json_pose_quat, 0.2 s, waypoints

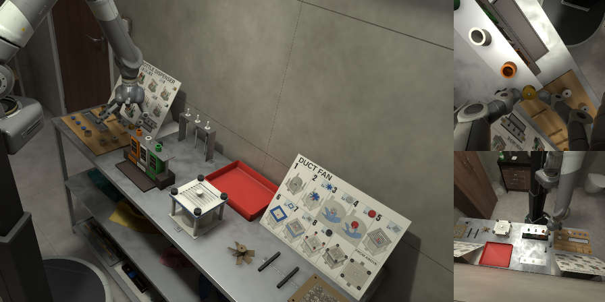R 456 -268 176, 0 -1 -100, -18 98 -1, 30, tips 0 -28 176, 30 125 157, 0 26 178, -30 125 157. Base. Camera -779 -708 978, 82 2 -57, 11 -99 13
{"arm": {"position": [0.456, -0.268, 0.176], "rotation": [0.001, 0.093, -0.996, 0.004], "gripper": 0.030, "thumb": [0.000, -0.028, 0.176], "index": [0.030, 0.125, 0.157], "middle": [0.000, 0.026, 0.178], "ring": [-0.030, 0.125, 0.157]}, "base": [0.000, 0.000, 0.000]}

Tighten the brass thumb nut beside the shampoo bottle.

{"arm": {"position": [0.456, -0.268, 0.173], "rotation": [0.003, 0.235, -0.972, 0.000], "thumb": [0.000, -0.027, 0.176], "middle": [0.000, 0.025, 0.178]}}
